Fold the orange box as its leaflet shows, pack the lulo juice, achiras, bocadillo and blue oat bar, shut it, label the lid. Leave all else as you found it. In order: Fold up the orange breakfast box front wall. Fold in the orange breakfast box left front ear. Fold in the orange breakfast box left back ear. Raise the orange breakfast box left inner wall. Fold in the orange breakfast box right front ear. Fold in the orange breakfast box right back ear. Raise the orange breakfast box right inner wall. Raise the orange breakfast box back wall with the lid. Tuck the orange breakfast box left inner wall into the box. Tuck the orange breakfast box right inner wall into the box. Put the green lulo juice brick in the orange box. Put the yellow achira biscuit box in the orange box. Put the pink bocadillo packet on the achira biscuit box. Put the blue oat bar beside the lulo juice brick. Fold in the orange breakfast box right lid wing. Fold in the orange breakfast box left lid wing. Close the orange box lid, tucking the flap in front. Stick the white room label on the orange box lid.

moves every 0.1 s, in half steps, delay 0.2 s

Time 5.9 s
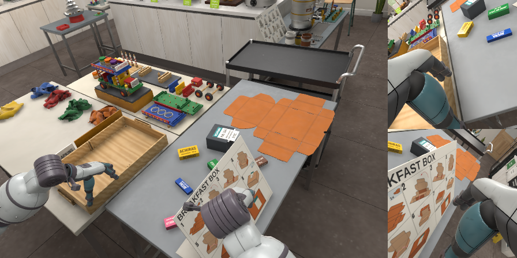C540 R512684364500600501547499588119t521486652i530630654m506630655e551688255 L385705420500600501454501411119t522514652i530370654m506370654e278711369

hold
R500496500 L500496500
R500484500e501480496 L500484500e504494499
R500470498e500462492 L500472500e507484497
R499458498e500450490 L500460498e507472497
R499454498e499448494 L499452498e508466500
R500446500e499448496 L500446500e510464502
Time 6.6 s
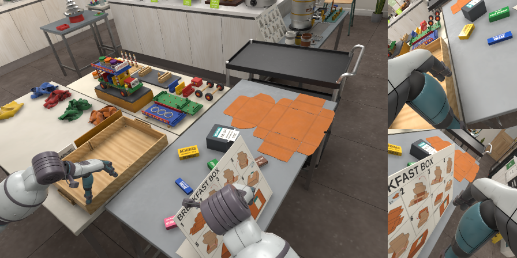C540 R512678364500600501547499588119t521486652i530630654m506630655e551681254 L385699420500600501453501411119t522514652i530370654m506370654e280708369

R502452500e497452495 L502454500e508464500
R500456500e497452493 L502456500502500500500e505464497
R500458500e497454493 L500458500e503462497
R500458500502500499500e497454493 L498458500500500500500e503462497
R500460500e497456493 L498458500e503462497
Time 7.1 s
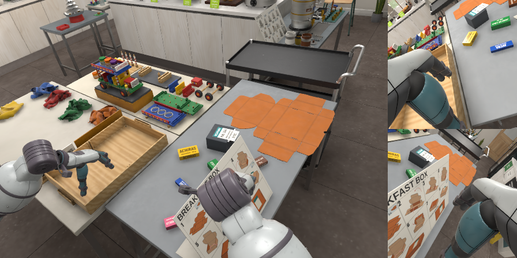C540 R512664364500600501547499588119t521486652i530630654m506630655e550667253 L385686420500600502454502411119t522514652i530370654m506370654e282697369

R500456500e497452495 L500454502e504460499
R500456500e497452497 L501456502e504460499
R500456500e497452497 L500458500e503462497
R500458500e497452495 L500460498e503462497
R500460500e497452495 L500460500e503462497
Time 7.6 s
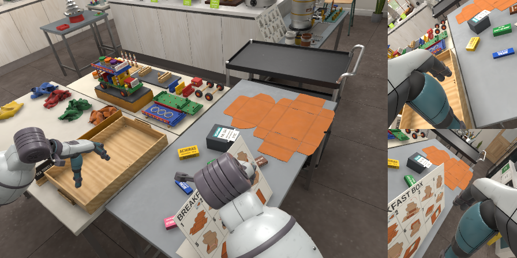C540 R512653364501600501547498588119t521486652i530630654m506630655e549654252 L385674420500600501453501411119t522514652i530370654m506370654e283687368

R500462500e497454495 L500460500e503464497
R500466500500500502500e497458493 L500464500e503466495
R500476502e496462491 L500476500e500470490
R501490502e498474491 Le500482490
R502502500498500500500 L500502500
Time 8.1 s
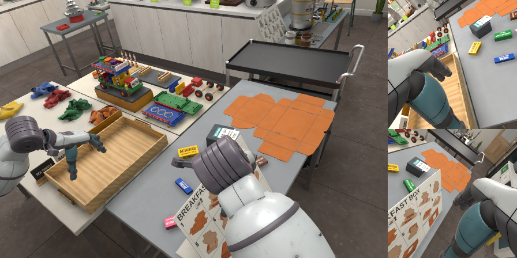C540 R512643364500600501547499588119t521486652i530630654m506630655e549642250 L385664420500600501453501411119t522514652i530370654m506370654e284677366

hold
L501498502500500500500
hold
hold
hold
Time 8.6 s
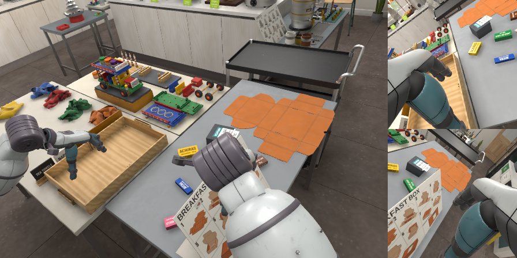C540 R512644364500600500547500588119t521486652i530630654m506630655e548641250 L385665420500600501453501411119t522514652i530370654m506370654e284677366

B500499501
B500498501
B500496502
B500495503
B499494504
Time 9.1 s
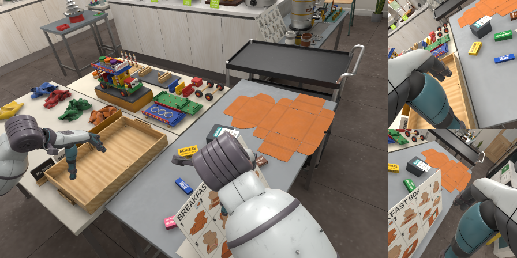C540 R513643365500600500547500589119t521486652i530630654m506630655e549641250 L385665419500600501454501411119t522514652i530370654m506370654e284677365

B499492504
B499491505
B500490506
B500489507
B499488508
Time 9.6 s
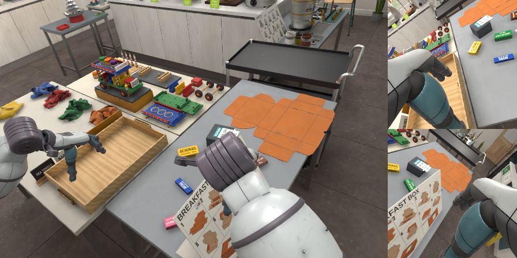C540 R514643364500600500545500589119t521486652i530630654m506630655e552641251 L385664417500600501455501411119t522514652i530370654m506370654e285677361

B499486508
B499485509
L500498498 B499484509
B499483510
B499481511
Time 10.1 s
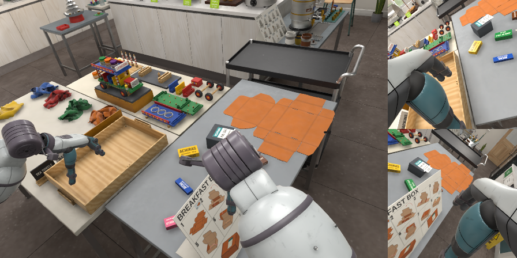C540 R516643365500600500542500591119t521486652i530630654m506630655e558641252 L386664413500600501458501409119t522514652i530370654m506370654e288677354

B499480512
B499479512
B499478513
B499477514
B499476514
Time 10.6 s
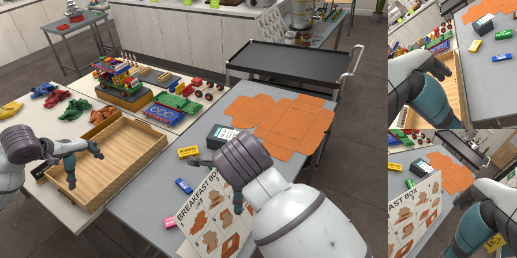C540 R519643365500600500538500593119t521486652i530630654m506630655e567641255 L387664408500600501462501407119t522514652i530370654m506370654e292677344

B498475515
B498474516
B499473516
B499472516
B499471517
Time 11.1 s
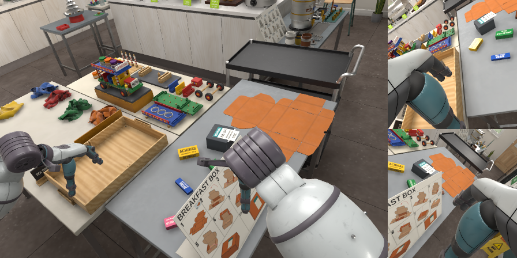C540 R523643366500600500532500595119t521486652i530630654m506630655e577641259 L389664401500600501468501405119t522514652i530370654m506370654e297677332

B498470518
B498469518
B498468519
B499468519
B499467520
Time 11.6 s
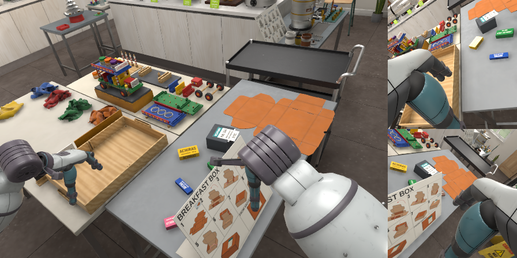C540 R528643368500600500526500597119t521486652i530630654m506630655e589641264 L391664394500600501474501403119t522514652i530370654m506370654e305677319

B498466520
B498465521
B498464521
B499464521
B499463522
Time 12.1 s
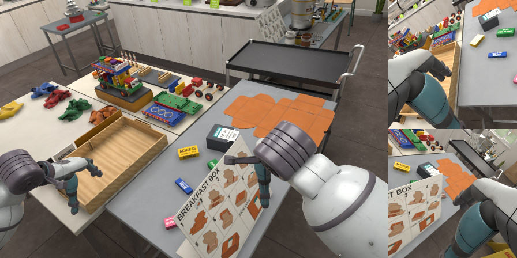C540 R533643370500600500518500598119t521486652i530630654m506630655e602641271 L395664385500600501482501402119t522514652i530370654m506370654e314677304

B498463522
B498462523
B498462523
B498461523
B498461523
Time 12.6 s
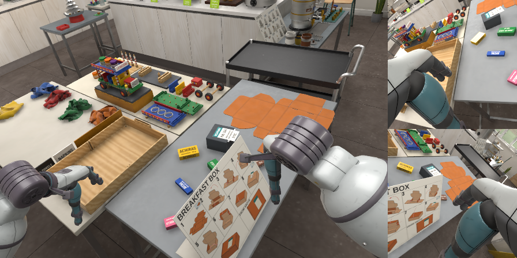C540 R538643373500600500510500599119t521486652i530630654m506630655e615641280 L399664376500600501490501400119t522514652i530370654m506370654e326677288

B498460523
B499460524
B499459524
B498459524
B498459524
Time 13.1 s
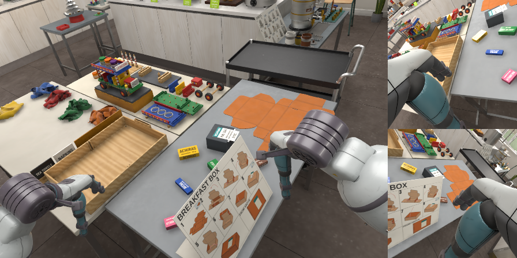C540 R544643376500600500501500600119t521486652i530630654m506630655e629641291 L405664367500600501499501400119t522514652i530370654m506370654e340677273

B498459525
B498459525
B498459525
B498458524
B498458524
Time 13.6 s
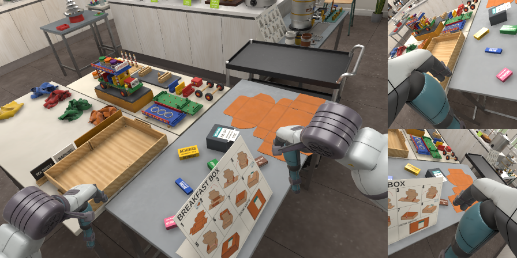C540 R549643380500600500492500600119t521486652i530630654m506630655e641641303 L412664358500600501509501400119t522514652i530370654m506370654e356677258

B498458525
R500500500 B499459525
B499459525
B498459524
B498459524
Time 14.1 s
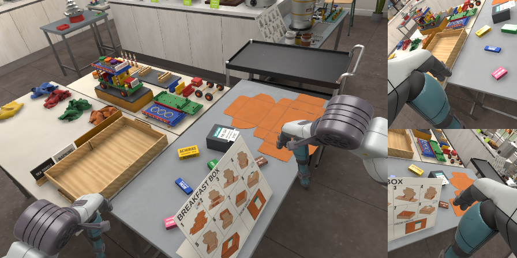C540 R554643385500600500482500598119t521486652i530630654m506630655e653641317 L420664350500600501518501402119t522514652i530370654m506370654e373677245

B498459524
B498459524
B498459524
B498460524
B498460524
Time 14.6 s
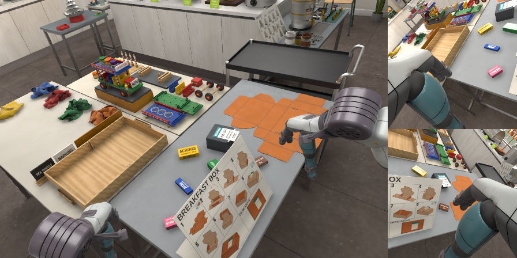C540 R559643390500600500474500596119t521486652i530630654m506630655e664641331 L428664343499600501527501404119t522514652i530370654m506370654e391677234

B498460524
B499461523
B499462523
B498462522
B498462522
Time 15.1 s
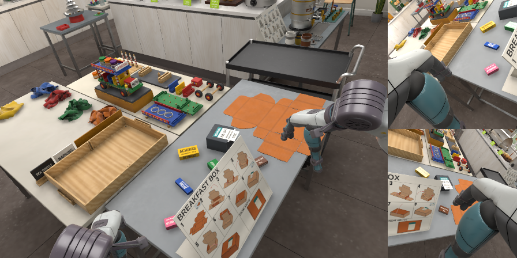C540 R563643395500600500465500594119t521486652i530630654m506630655e672641346 L437664336499600501535501406119t522514652i530370654m506370654e410677225

B498463522
B498464522
B498464521
B499465521
B499466520
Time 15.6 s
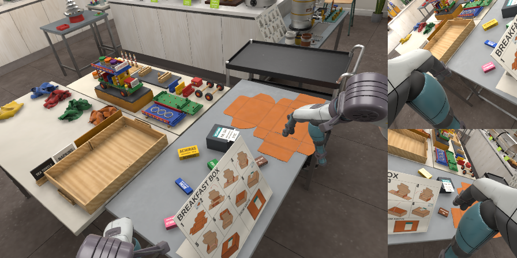C540 R566643400500600500457500590119t521486652i530630654m506630655e679641360 L445664331499600501543501410119t522514652i530370654m506370654e428677218

B498467520
B498467519
B498468519
B499469518
B499470518
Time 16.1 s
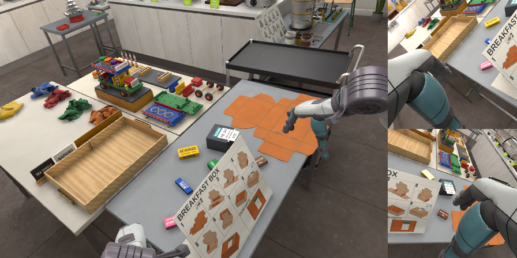C540 R569643405500600500451500587119t521486652i530630654m506630655e684641373 L453664327499600501549501413119t522514652i530370654m506370654e444677213

B499470518
B498471517
B498473516
B499474515
B499475515
